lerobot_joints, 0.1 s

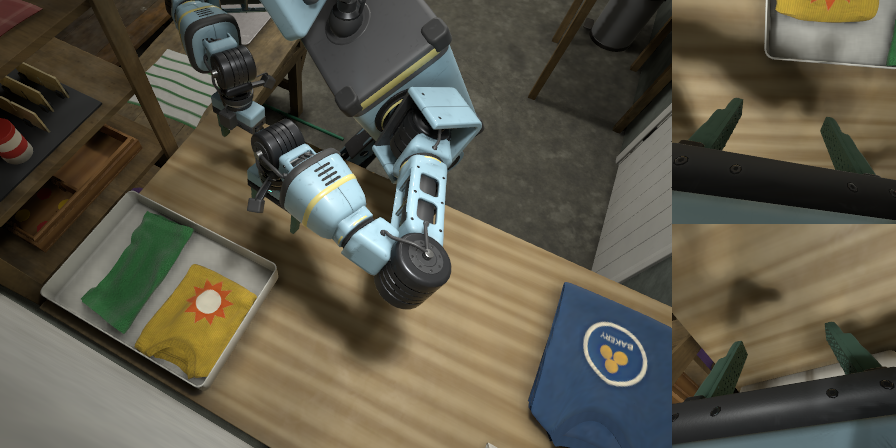R joints 130 13 -83 112 95 -94 67, 399 18 149, 9 5 -100, -54 84 0, 88. L joints 143 59 -91 132 102 -97 -78, 399 251 175, 12 7 -99, 49 -87 0, 88. Torso joints 340. Base. Camera 501 693 991, -23 -40 -89, -91 41 4
{"right_j1.pos": 129.6, "right_j2.pos": 13.0, "right_j3.pos": -82.7, "right_j4.pos": 111.5, "right_j5.pos": 95.2, "right_j6.pos": -93.5, "right_j7.pos": 66.6, "right_grip.pos": 80, "left_j1.pos": 143.0, "left_j2.pos": 58.8, "left_j3.pos": -91.3, "left_j4.pos": 131.6, "left_j5.pos": 101.6, "left_j6.pos": -97.0, "left_j7.pos": -77.7, "left_grip.pos": 80, "t1.pos": 339.7, "forward.pos": 0.0, "left.pos": 0.0, "turn_left.pos": 0.0}

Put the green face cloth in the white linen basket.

{"right_j1.pos": 129.6, "right_j2.pos": 13.2, "right_j3.pos": -82.5, "right_j4.pos": 111.5, "right_j5.pos": 96.0, "right_j6.pos": -93.8, "right_j7.pos": 66.9, "right_grip.pos": 82, "left_j1.pos": 144.4, "left_j2.pos": 63.0, "left_j3.pos": -90.8, "left_j4.pos": 136.3, "left_j5.pos": 103.5, "left_j6.pos": -97.7, "left_j7.pos": -77.3, "left_grip.pos": 83, "t1.pos": 338.8, "forward.pos": 0.0, "left.pos": 0.0, "turn_left.pos": 0.0}
